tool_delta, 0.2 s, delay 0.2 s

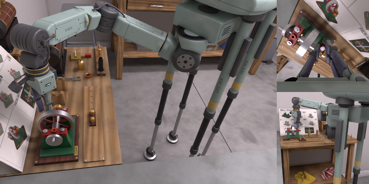R -249 549 529, 0 100 0, -75 0 66, 17. Base. Camera 666, 6 65 76, 100 -9 0

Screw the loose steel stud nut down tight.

R500499501500500516493 B500500500
